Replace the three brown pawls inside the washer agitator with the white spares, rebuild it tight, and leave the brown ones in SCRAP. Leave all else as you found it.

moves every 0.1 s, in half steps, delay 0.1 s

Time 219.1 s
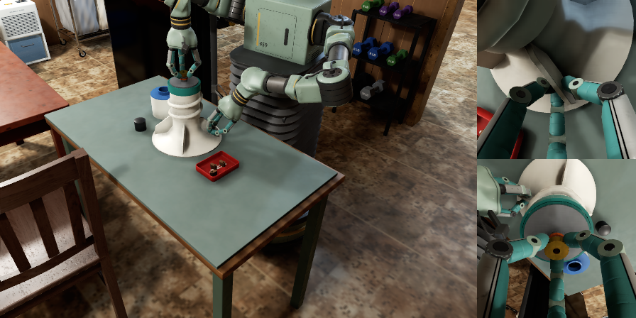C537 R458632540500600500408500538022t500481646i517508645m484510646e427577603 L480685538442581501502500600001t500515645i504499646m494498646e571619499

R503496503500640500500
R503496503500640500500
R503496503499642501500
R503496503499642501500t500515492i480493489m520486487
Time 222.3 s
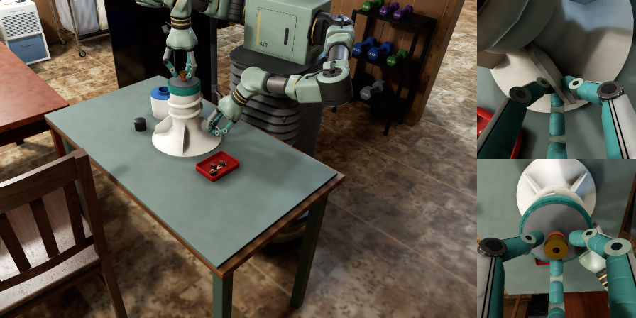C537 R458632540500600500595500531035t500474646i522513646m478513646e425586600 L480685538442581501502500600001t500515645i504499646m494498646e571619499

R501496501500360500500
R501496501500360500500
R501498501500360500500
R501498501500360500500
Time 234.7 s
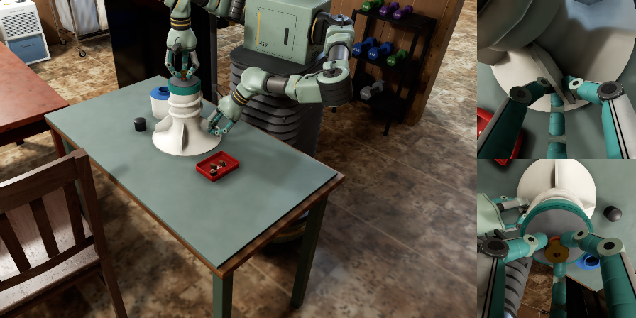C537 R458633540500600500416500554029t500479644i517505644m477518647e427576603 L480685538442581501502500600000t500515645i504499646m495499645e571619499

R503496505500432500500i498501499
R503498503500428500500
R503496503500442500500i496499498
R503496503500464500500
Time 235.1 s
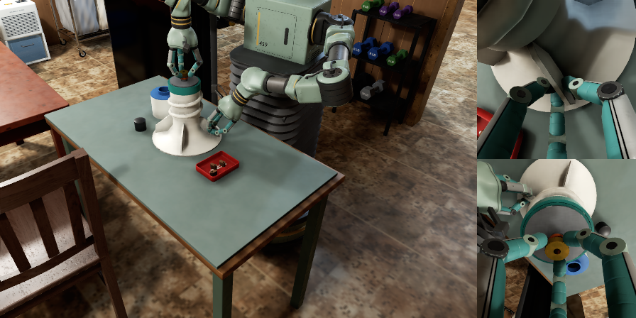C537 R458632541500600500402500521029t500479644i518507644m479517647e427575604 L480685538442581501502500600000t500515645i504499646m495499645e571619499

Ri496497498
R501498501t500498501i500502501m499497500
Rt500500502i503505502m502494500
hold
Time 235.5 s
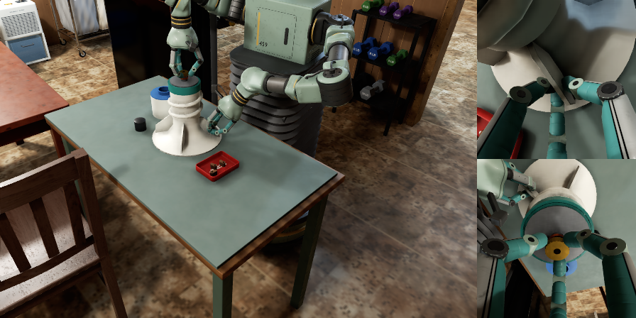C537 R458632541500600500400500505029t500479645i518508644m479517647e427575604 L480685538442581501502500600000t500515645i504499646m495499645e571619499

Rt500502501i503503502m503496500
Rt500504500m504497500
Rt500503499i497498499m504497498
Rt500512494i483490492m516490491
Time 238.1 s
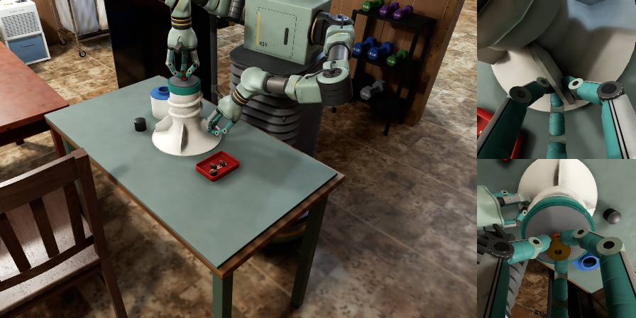C537 R458633541500600500415500553020t500484644i518503644m487515645e427576604 L480685538442581501502500600000t500514645i504499646m495498645e571619499

R501494501500514500500i464496476
R501498501500498500500i463497477m526467472 L501498501500500500500
hold
Ri463499477m525466472
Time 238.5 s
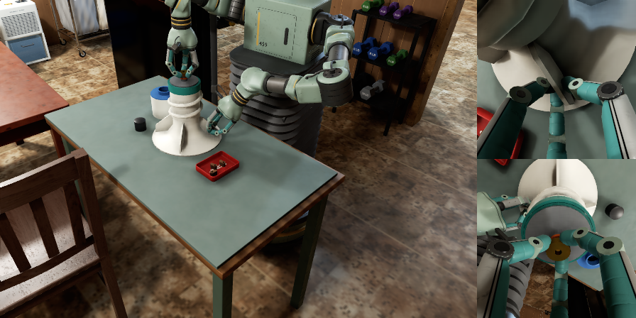C537 R458633541501600500418500558020t500484644i518503644m487516645e427576603 L480685537442581501502500600000t500514644i504499646m495498645e571619499

hold
Rt501524485i463499477m525465472
Rt501520489i469499483m522470478 Lt500479488i470516473m528515475
Rt500508496i489497495m511490494 L501496501t500492496i487507492m512507492
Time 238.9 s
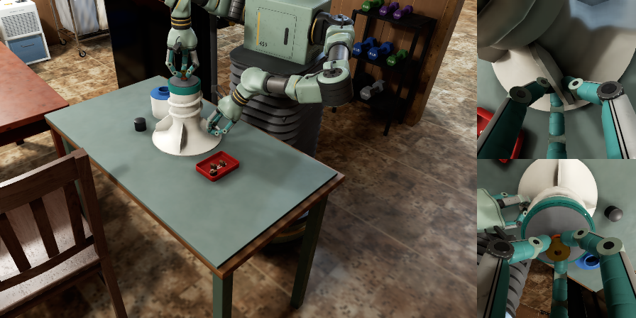C537 R458633541501600500417500555020t500484644i517504644m486515645e427576604 L480685537442581501502500600000t500514644i504499646m495498645e571619499

Rt500499500i501500500m500501500 L501496499t500501500i501500500m499500500
Rt500498500i502501500m499501500 Lt500502500i501499500m498499500
R501498501t500497500i502502500m497500500 L501496499t500503500i502499500m498499500
Rt500496500i502503500m496500500 L500494500t500503499i503499499m497499499
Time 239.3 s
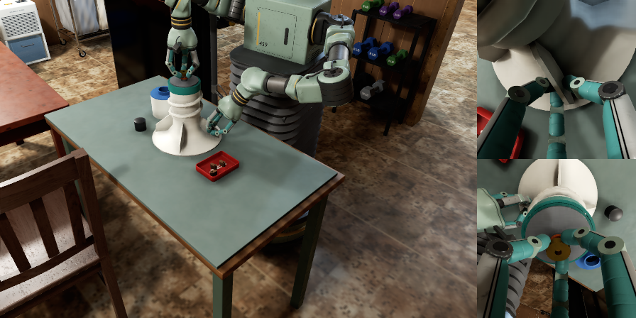C537 R458633541500600500417500555024t500483645i520504644m485518646e427576603 L480684537442581501502500600005t500517645i506498647m493497646e571619499

Rt500493501i504507501m494499500 L500492500t500513500i515491499m487492500
Rt500493502i504507502m492498501 L504488501t500514501i515490500m486491501
R503496503t500493502i503507502 L511484502t500510501m488492501
R503480503t500488501i509508502m489502501 L520474502t500501501
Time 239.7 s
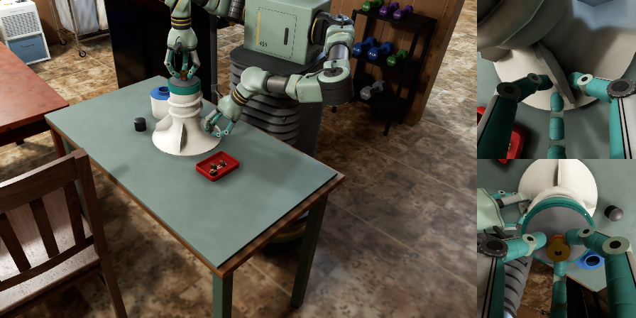C537 R458633541500600500417500556034t500476645i523509645m480517646e427576603 L480684537442581501502500600026t500528645i516492646m484491646e571618498

R500462503 L528462501t500496501i503498500
R495436503500504500500i507505500 L535448499t500495501
R483424507500508500500t500497500 L544438499t500502500i505497500m495497500
R458434514500514500500 L544436493500500497500t500512500i512493500m488493500
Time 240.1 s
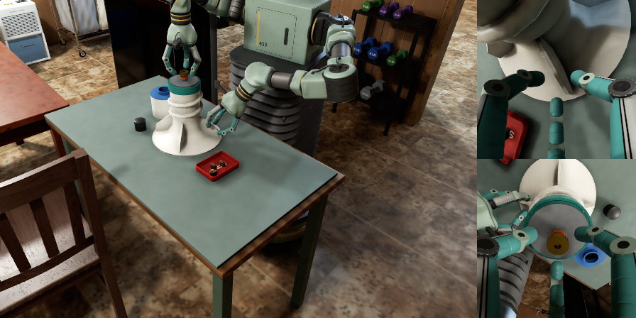C537 R458628541501600500417500556054t500465646i531517647m470518647e428573604 L484679537442581501502500600036t500527647i522488647m478487647e575614498

R433462521500516500500 L540438482500500492500t500521500i519489500m481489500
R414508525500520500500 L542430468500500482500
R405550525500524500500 L547416456500500473500
R408584525499528501500 L552404447498500466500
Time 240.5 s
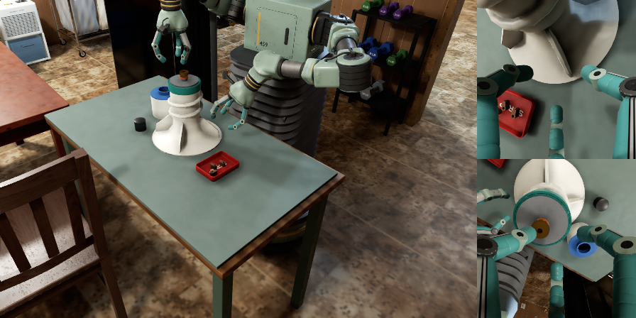C537 R447622543501600500423500564057t500464646i532518646m469519647e425571611 L492667533446584501502500600075t500546647i539478647m461478647e583601497

R416600525499532501500 L555400447498500460500
R426608523500534503500 L557400449499500459500
R430610521500534500500 L557400449500500457500
R429612520500534500500 L557400449500500457500
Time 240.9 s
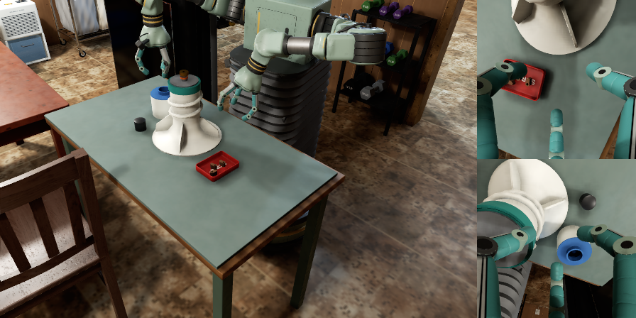C537 R435636546500600500434500575057t500464646i532518646m469519647e419580615 L500654525463593500501501600080t500548647i542476647m458476646e587587500

R429614520500532500500 L557400449500500457500
R432616519499530501500 L557400449501500460500
R436616518499528501500 L555402450499500465500
R444614517499526501500 L550416456500500470500
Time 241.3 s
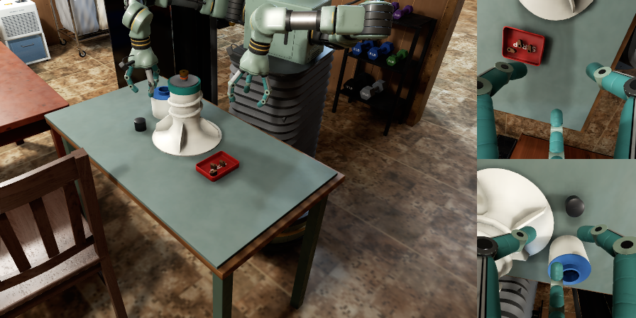C537 R423655549501600500449500586057t500464646i532518646m469519647e414592619 L510638516485599500501500600080t500548647i542476647m458476646e588573505

R455610514499522501500 L541432467499500477500
R472594510499516501500 L527458479
R488572505500510500500
R496542502 L505492497
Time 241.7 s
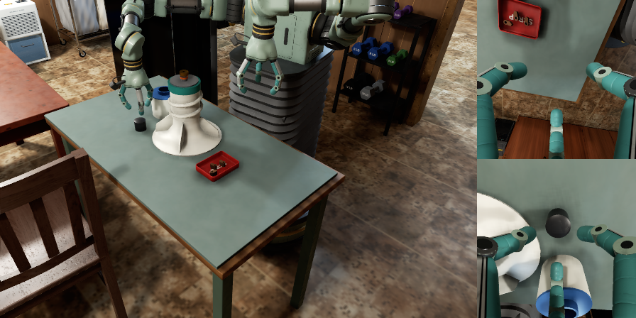C537 R414674551500600500461500592057t500464646i532518646m469519647e411603621 L517626510499600500501500600080t500548647i542476647m458476646e589564510

R501520501
hold
hold
hold
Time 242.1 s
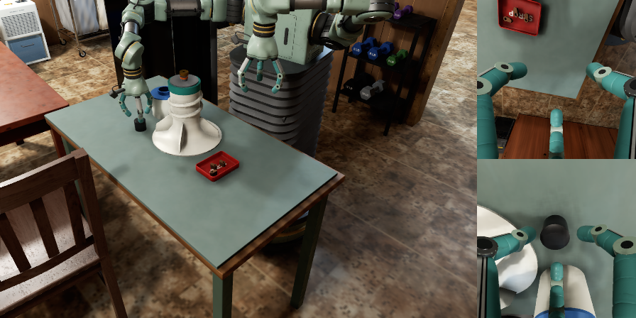C537 R414680552500600500463500593057t500464646i532518646m469519647e411606621 L518625509500600500501500600080t500548647i542476647m458476646e589563510

R501496501
hold
hold
hold
L504500501
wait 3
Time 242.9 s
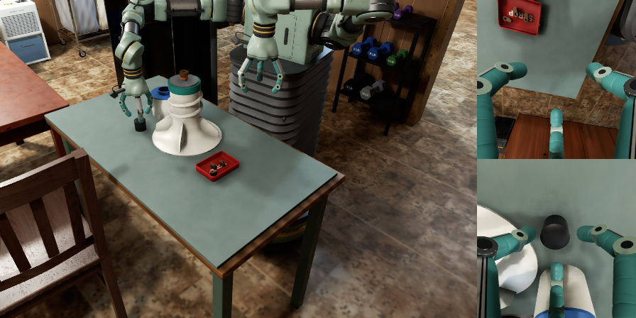C537 R414680552500600500463500593057t500464646i532518646m469519647e411606621 L518625509500600500501500600080t500548647i542476647m458476646e589564510

R501518499500500503500
R503536497
R503552497
R503550497
R503534500
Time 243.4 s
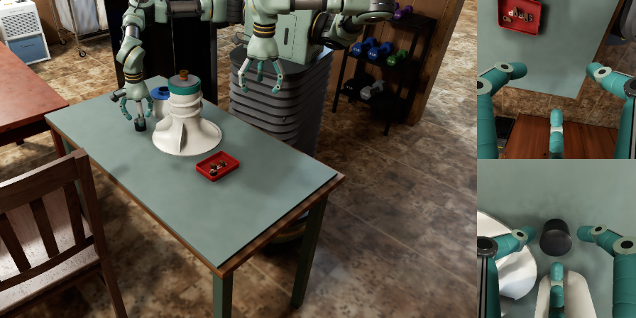C537 R414684551499600500463500593057t500464646i532518646m469519647e411609620 L518625509500600500501500600080t500548647i542476647m458476646e589564510

R501516501 L501496501
hold
Rt500504500i497498500m504497500
Rt500512500i490495500m511493500
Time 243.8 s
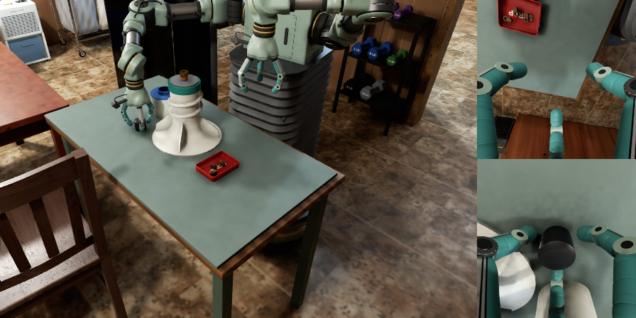C537 R414689551499600500463500593057t500464646i532518646m469519647e412612619 L518625509500600500501500600080t500548647i542476647m458476646e589564510

Ri490495500
Rt500505500i491495500m505497500
Ri499500500m502499499
Rt500515494i482490492m519489490
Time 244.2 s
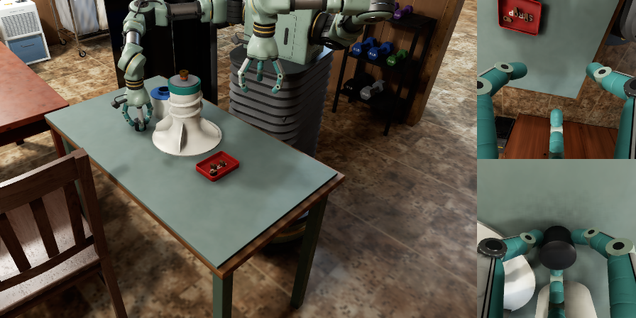C537 R414689551499600500463500593039t500473647i525514647m476514647e412612619 L518625509500600500501500600080t500548647i542476647m458476646e589563510

Rt500529485i468481478m535480476
Rt500529485i466481477m535480476
R501494501t500528485i466481477
R501478501m533479477
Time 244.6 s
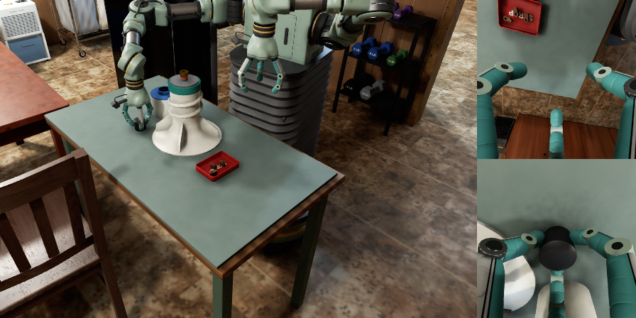C537 R414689551499600500463500593035t500475646i524513646m479513646e412612619 L518625509500600500501500600080t500548647i542476647m458476646e589563510

R504454501500498500500
R514422499500496500500
R525398499500490500500
R540380498500486500500
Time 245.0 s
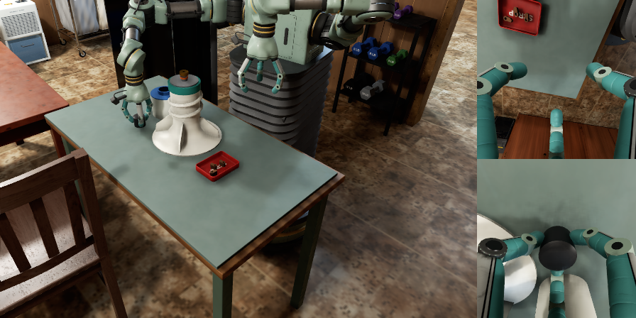C537 R414684551499600500462500593035t500475646i523513646m479513646e412608620 L518625509500600500501500600080t500548647i542476647m458476646e589563510

R551372497500484500500
R561370498500482500500
R565370496500480500500
R568372496501478499500
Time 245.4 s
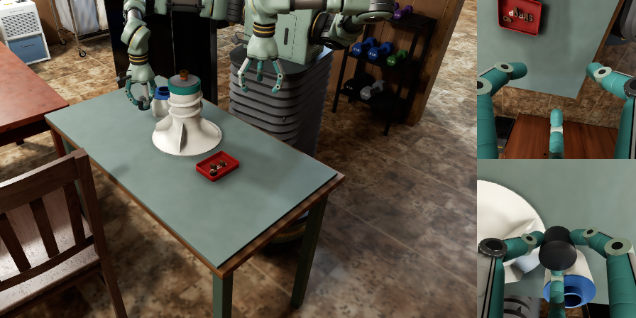C537 R421664550499600500455500589035t500475646i523513646m479513646e413597620 L518625509500600500501500600080t500548647i542476647m458476646e589563510

R568372496501478499500
R569372498503476500500
R568372496501476501500
R571374496500478500500i465482477m532478477
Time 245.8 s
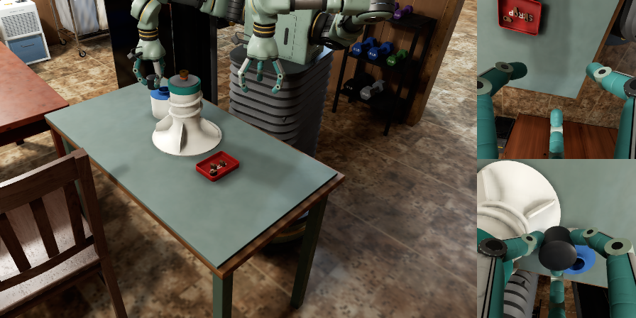C537 R432643550500600500444500583035t500475646i523513646m479513646e416584619 L518625509500600500501500600080t500548647i542476647m458476646e589563510

R575378494500478500500
R585392495500480500500
R593412495500482500500
R596456495500484500500t500528484i465481476m533478476
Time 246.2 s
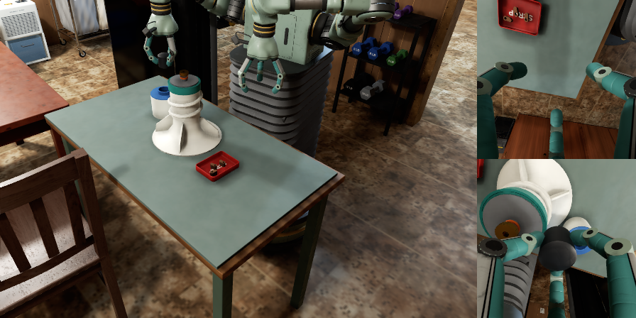C537 R444623549499600500434500575035t500475646i523513646m479512646e423572615 L518625509500600500501500600080t500548647i542476647m458476646e589563510

R588498495501488499500t500529484i464481475m534478475
R564532498501490499500t500530483i463480474m535478474
R535546499i463480473m536477473
R514534502t500531482i462479472m536477472
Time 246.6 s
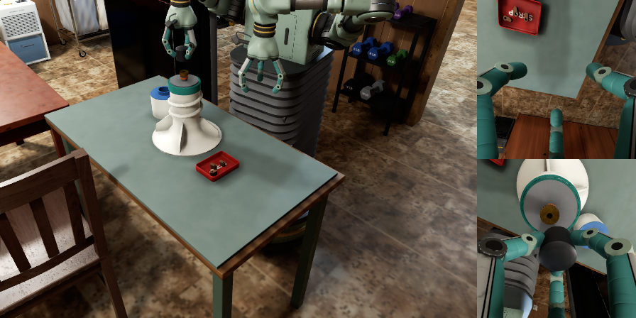C537 R458620548499600500428499570034t500476645i523513646m479513646e427568610 L518625509500600500501500600080t500548647i542476647m458476646e589563510

Ri461479471m537476471
R502504504t500532481i461479470
Ri460478469m538476469
Rt500533480i460478468m539475468
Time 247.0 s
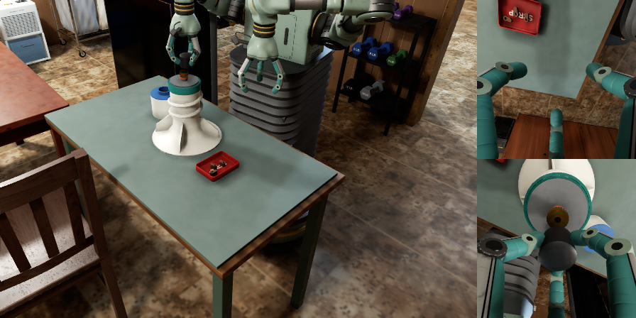C537 R460624548500600500427500569034t500476645i523513645m479512646e426571609 L518625509500600500501500600080t500548647i542476647m458476646e589563510

Ri459477467
Rt500534479m540475467
Rt500535478i458477465m541474465
R499498501i458476464
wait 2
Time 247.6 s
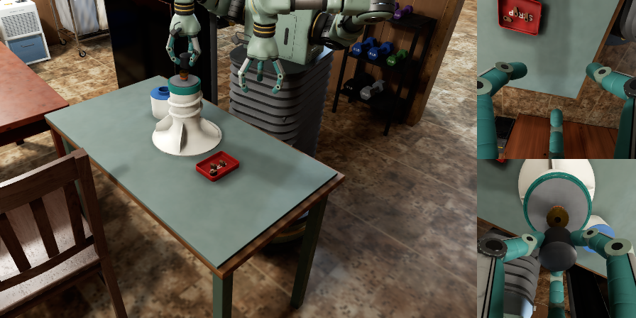C537 R460625548500600500427500569034t500476645i522513645m479512646e426571609 L518625509500600500501500600080t500548647i542476647m458476646e589563510

hold
R496498486
R494498471
R492506464
R495516469499498501500
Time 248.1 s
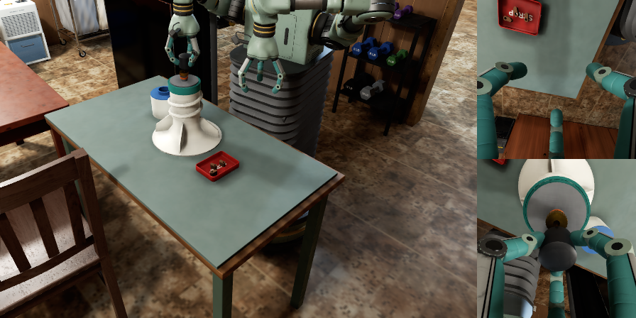C537 R459625546500600500427500569034t500476645i523513645m479512646e427571608 L518625509500600500501500600080t500548647i542476647m458476646e589563510

R498526482
R498532493
R500534500
R500534503
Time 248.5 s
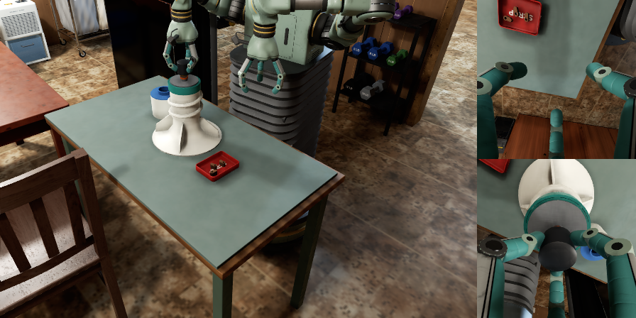C537 R458628541499600500427499568034t500476645i523513645m479512646e428573604 L518625509500600500501500600080t500548647i542476647m458476646e589563510

R501532501499500499500
R501528501
R501526501
R500528503
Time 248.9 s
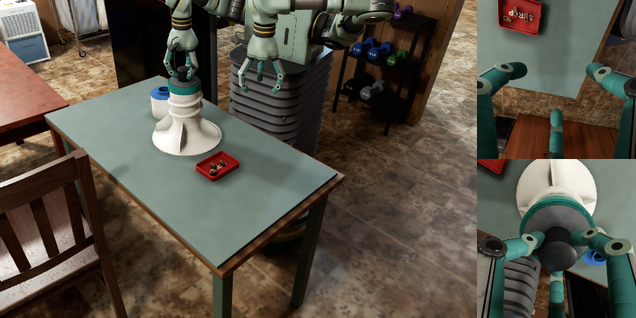C537 R458634541500600499427500568034t500476645i522513645m479513645e426577604 L518625509500600500501500600080t500548647i542476647m458476646e589563510

R500536503
R500542503i459476466m542475463
R500540503
R500536503
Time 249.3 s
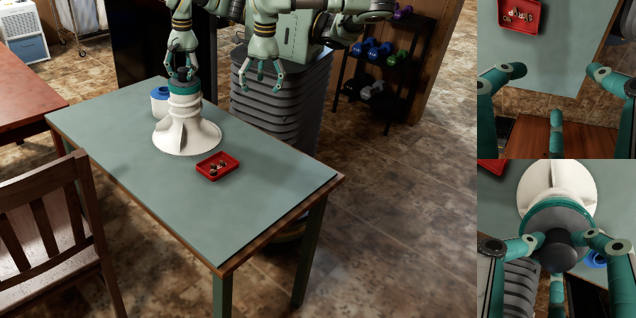C537 R458635541499600498427501568034t500477645i522514644m479513645e425578604 L518625509500600500501500600080t500548647i542476647m458476646e589564510

R500518503i459475467m542475465
R500500503
R500496503
hold
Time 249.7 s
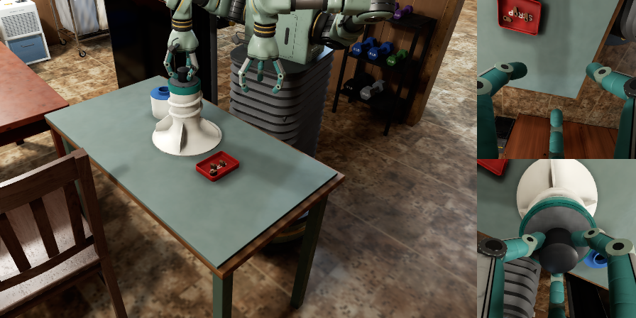C537 R458635541500600498427501568034t500477644i523514644m479513645e426578604 L518625509500600500501500600080t500548647i542476647m458476646e588564510

hold
hold
hold
hold
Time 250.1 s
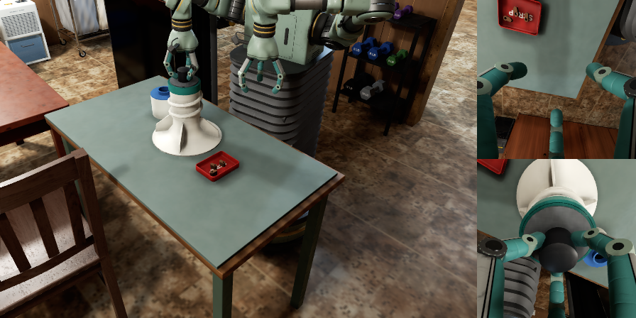C537 R458634541500600499427500568034t500477644i522514645m479513645e426577604 L518625509500600500501500600080t500548647i542476647m458476646e589564510

Rt500519491i476486487m525485486
Rt500499500i499500500m501500500
Rt500499500i501500500m499500500
Rt500498500i501501500m498501500
Rt500497500i502501500m498501500
Rt500495500i504502500m495503500
Rt500493501i506503501m494503500
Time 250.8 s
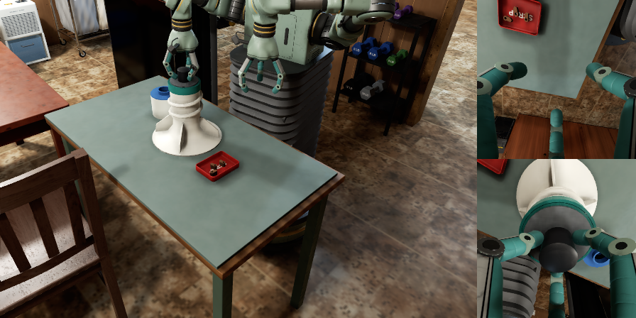C537 R458635541500600499427500568040t500473645i525515645m476514646e426577604 L518625509500600500501500600080t500548647i542476647m458476646e589563510

Ri504502501
Ri502500501
Rt500498501m499500501
R500486503t500490501i507504501m492504501
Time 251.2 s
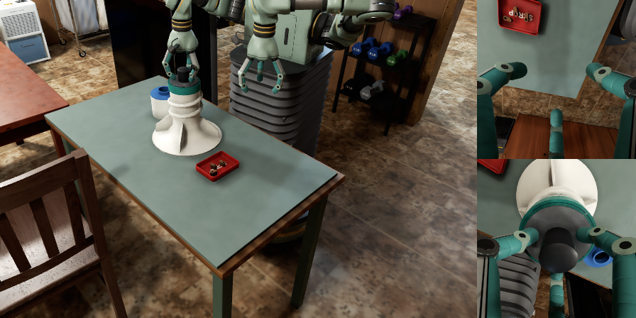C537 R458635541500600499427500568052t500467646i530518646m471517646e426577604 L518625509500600500501500600080t500548647i542476647m458476646e589563510

R500466503t500482500i515509500m485509500
R499440504500504500500t500475500i521512500m479512500
R496416510500506500500t500473500i524514500m476514500
R485414532500514500500t500479500i520511500m480511500
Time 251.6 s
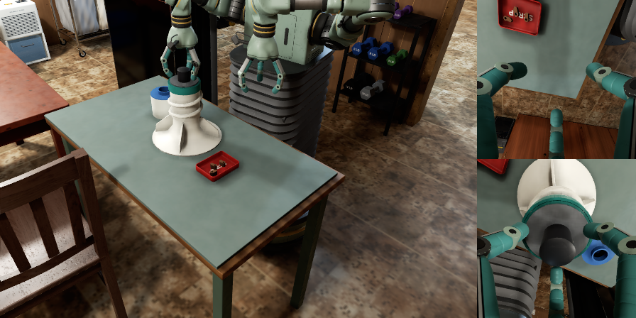C537 R458631541500600499427500568082t500450647i542524647m458524647e427575605 L518625509500600500501500600080t500548647i542476647m458476646e589563510

R465428563500524500500
R447462592500534500500
R435498608500542500500
R434534610500546500500
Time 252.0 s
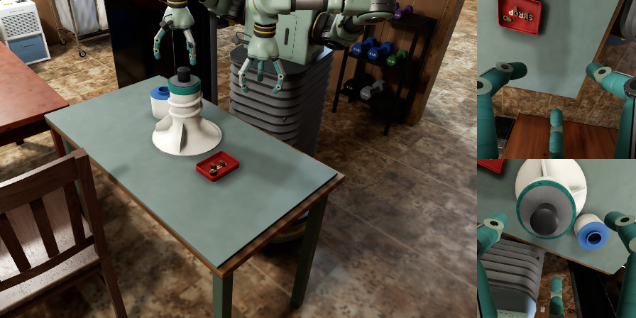C537 R454619549500600499435500576125t500430647i561535647m439535647e425568614 L518625509500600500501500600080t500548647i542476647m458476646e589563510

R439562601501548499500
R448584588503550500500
R455596578503550500500
R460606572501550501500
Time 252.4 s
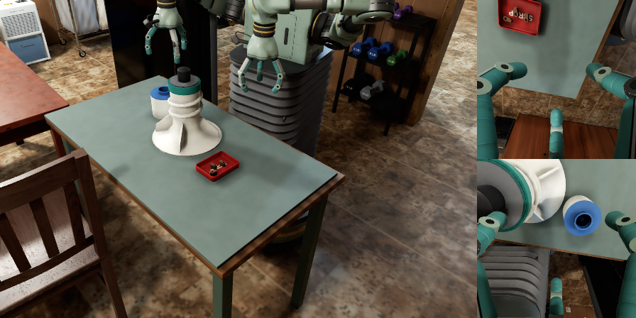C537 R443627566500600499458501591126t500429647i561535647m439535647e416576630 L518625509500600500501500600080t500548647i542476647m458476646e589564510

R461614567500548500500
R467618561500546500500
R470620554500542500500
R480610541500534500500
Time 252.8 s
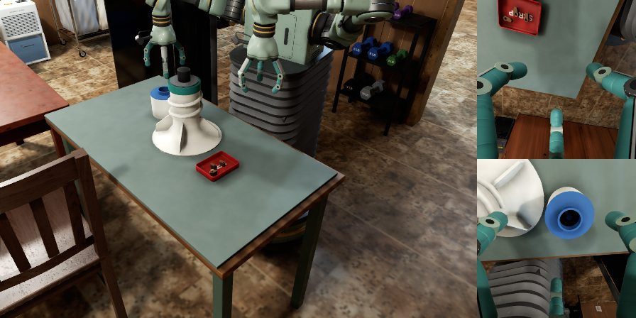C537 R436646577500600500485500599126t500429647i561535647m439535647e410588642 L518625509500600500501500600080t500548647i542476647m458476646e589564510

R489592525500522500500
R496562513
R502532504
hold
